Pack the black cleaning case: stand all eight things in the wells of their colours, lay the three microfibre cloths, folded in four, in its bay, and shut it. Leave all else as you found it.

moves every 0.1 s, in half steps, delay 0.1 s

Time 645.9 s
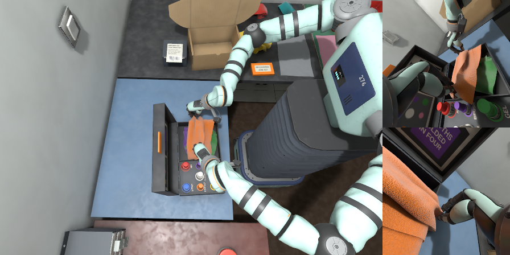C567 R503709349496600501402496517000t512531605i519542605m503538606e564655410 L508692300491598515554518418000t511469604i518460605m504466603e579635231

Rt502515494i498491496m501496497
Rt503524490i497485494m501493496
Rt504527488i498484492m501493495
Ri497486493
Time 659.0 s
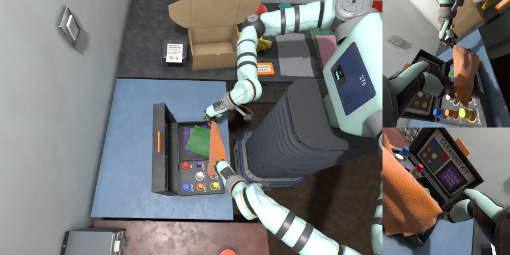C567 R519689333489599498402489481000t511534605i519541605m505537605e561648412 L525683282492599513552515416000t511469604i518460605m504466603e597623216

R482514502499498504500 L487508502501502501500
R483514500499498504500 L487506502
R480514500499498504500 L489506500500502500500
R482514499499500504500 L489506500
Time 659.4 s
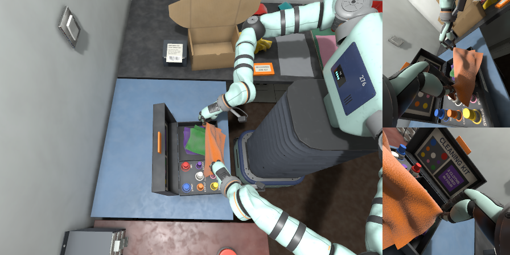C567 R514692333486599497403486480000t511534605i519541605m505537605e562649412 L522684282492599514551516416000t511469604i518460605m504466603e595625217

R484514499499500504500 L487506502501502501500
R486512500499498504500 L490504502
R490508502 L494504500
R496504502500500503500
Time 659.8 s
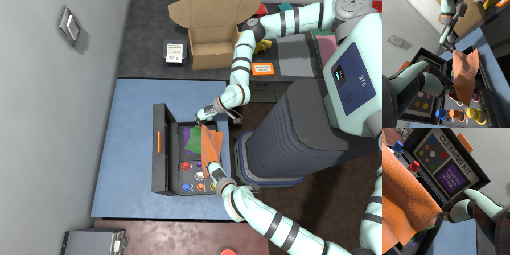C567 R510695332484599496404483479000t511534605i519541605m505537605e562650411 L519685282492599515550517415000t511469604i518460605m504466603e593628218

L500502503
hold
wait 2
R503498503 L504498501
R507496504 L506498503
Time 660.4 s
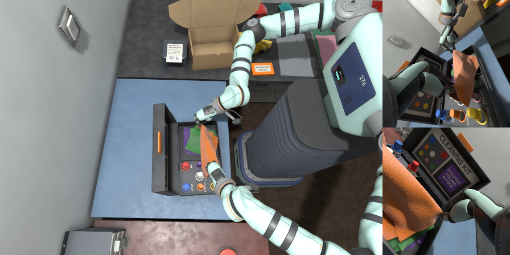C567 R510695332483598497404483479000t511534605i519541605m505537605e562650410 L519685282492599515550517415000t511469604i518460605m504466603e593628219

R514490505500500497500 L509496505
R519486507501502496500 L513494507
R521482507501502496500 L516494507499498499500
R526480508500502494500 L517492505e503480497
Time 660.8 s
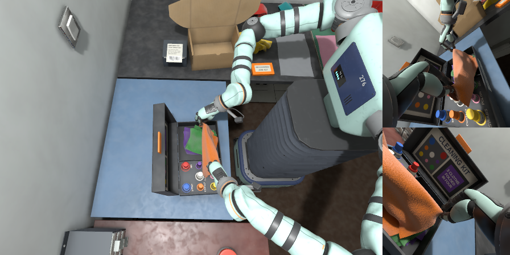C567 R512693333484599497403484480000t511534605i519541605m505537605e562649411 L520684282491599515550517415000t511469604i518460605m504466603e594627218

R526480508500502494500 L519492507497498500500
R524480509501502493500 L517492508
R524478509 L517492508499498499500
R526478508501502496500 L517492508
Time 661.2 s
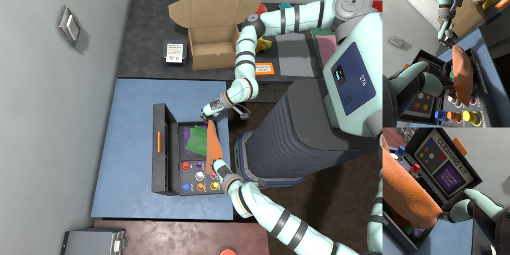C567 R517688334489599498402489481000t511534605i519541605m505537605e562648414 L524683283491599513551516416000t511469604i518460605m504466603e595623217

R524482509501502496500 L517492508499500499500
R521486512501502496500 L517492511
R519488515501500496500 L516494515499498499500
R519492518500500497500 L513496518
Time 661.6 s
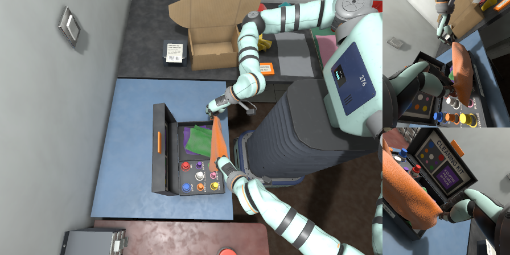C567 R522684336492600499402492482000t511534605i519541605m505537605e561646415 L527681285492599512552514416000t511469604i518460605m504466603e596621217

R515498519 L510498521
R510502521 L509498522
R505506518 L506500517
R497508514 L502504513
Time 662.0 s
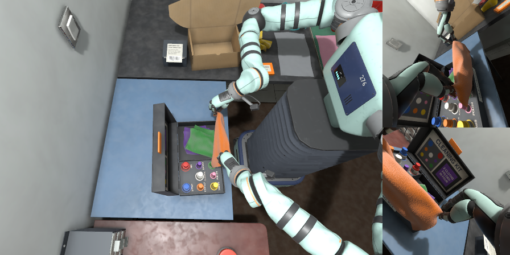C567 R525683340493600499402493482000t511534605i519541605m505537605e562646420 L529680289493599512553514416000t511469604i518460605m504466603e595620217

R492510509500500503500 L497506509501502501500
R487512505 L493506504
R484514502500498503500 L490506502
R483516500499498504500 L490508502
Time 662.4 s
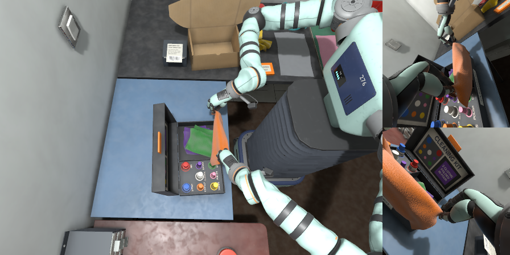C567 R524684342492600499402492482000t511534605i519541605m505537605e563647421 L528681291492599513552515416000t511469604i518460605m504466603e594621218

R482516499499498504500 L489508500501502501500
R483516500499498504500 L489508500
R482516502499500504500 L487508502
R480514500499500504500 L489506503
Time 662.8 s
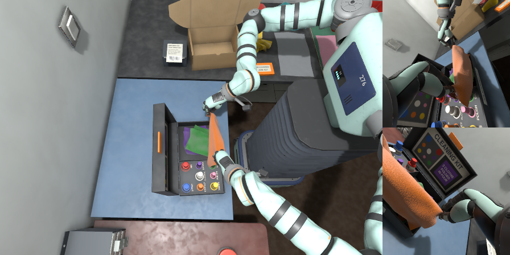C567 R519688342489599498402489481000t511534605i519541605m505537605e564649420 L525682290492599513551516415000t511469604i518460605m504466603e592623219

R482514499499498504500 L490506502501500501500
R483516500499498504500 L490508502501502501500
R483516500499498504500 L489508500
R482514499500498506500e497498494 L489508500
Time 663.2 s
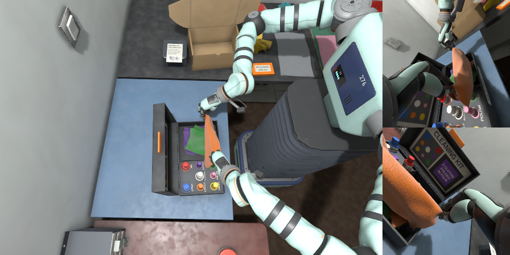C567 R514691341487599497403487480000t511534605i519541605m505537605e564650419 L523684290492599514551516415000t511469604i518460605m504466603e591625220

R483512500e496496493 L490506502500500503500
R487512502499500504500e498500496 L492504503
R492508500 L496504502
R496504502 L499504501500502500500
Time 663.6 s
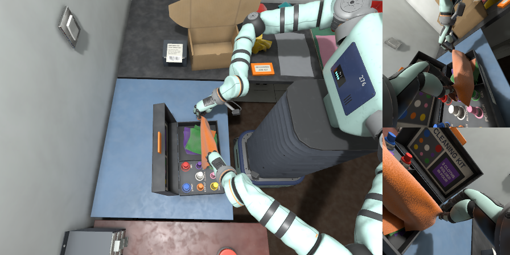C567 R510694341484599497404483480000t511534605i519541605m505537605e563650418 L519685290491599515550517415000t511469604i518460605m504466603e589627221

hold
hold
hold
hold
R500502500 L501500501
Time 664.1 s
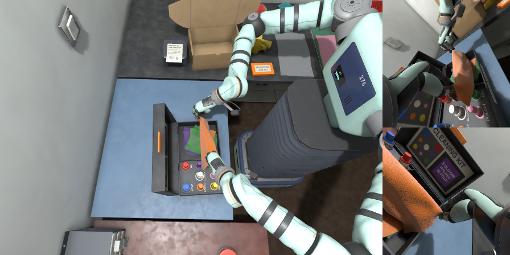C567 R509695341483599497404483480000t511534605i519541605m505537605e563650418 L519685290491599515549517415000t511469604i518460605m504466603e589628221

R497504500499500501500 L499500501
R494504500499500504500 L497502500
R492504500 L494504500
R487506499499500504500 L494504500
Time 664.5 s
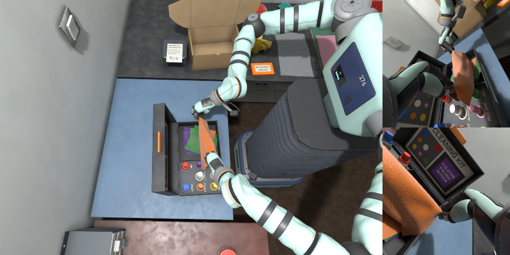C567 R507695340481598496404481480000t511534605i519541605m505537605e564651418 L518686290491599515549517415000t511469604i518460605m504466603e589628222

R484508496499500507500 L493504499
R484510496499500507500 L490504499500502500500
R484508499499500507500 L490504499
R484508499499500507500 L490504499
